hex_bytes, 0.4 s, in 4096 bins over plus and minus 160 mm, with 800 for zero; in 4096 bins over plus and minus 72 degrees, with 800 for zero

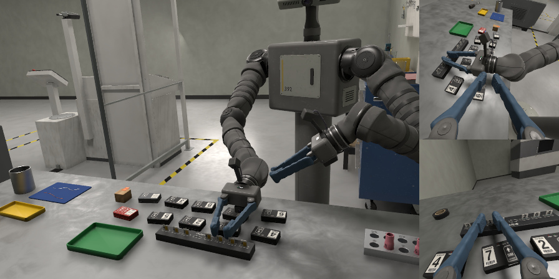R -4 430 681, -43 17 -89, -90 0 43, 17. L 153 351 807, -79 57 24, 29 0 96, 14. Camera 475, -2 29 96, 100 7 0

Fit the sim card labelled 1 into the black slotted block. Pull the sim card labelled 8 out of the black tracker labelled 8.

8CF8406CD7F371796A8B5800800800800800800E31
